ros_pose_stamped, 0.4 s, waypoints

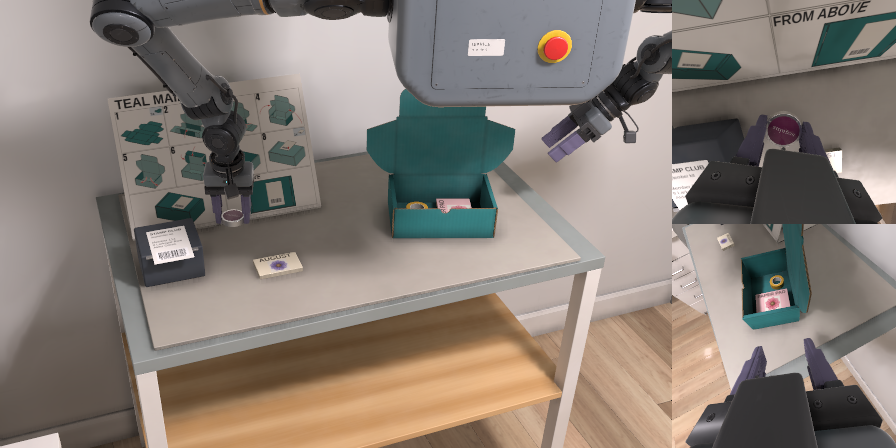R 384 -236 176, 3 71 -71, 100 -4 0, 55. L 295 445 76, 13 -1 -99, -4 -100 0, 47. Base. Camera -1185 290 1016, 84 -3 -55, -4 -100 0
right_pose: {position: {x: 0.3842, y: -0.2355, z: 0.1761}, orientation: {x: -0.666, y: -0.640, z: -0.277, w: 0.265}}
right_gripper: {position: 0.0554}
left_pose: {position: {x: 0.2949, y: 0.4452, z: 0.0760}, orientation: {x: 0.998, y: -0.021, z: 0.067, w: 0.001}}
left_gripper: {position: 0.0471}
base: {forward: 0.0000, left: 0.0000, turn_left: 0.000}

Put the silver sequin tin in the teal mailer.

right_pose: {position: {x: 0.3845, y: -0.2354, z: 0.1763}, orientation: {x: -0.666, y: -0.640, z: -0.277, w: 0.265}}
left_pose: {position: {x: 0.3040, y: 0.3703, z: 0.1286}, orientation: {x: 0.997, y: -0.021, z: 0.068, w: 0.001}}
left_gripper: {position: 0.0371}
base: {forward: -0.0001, left: 0.0001, turn_left: 0.000}
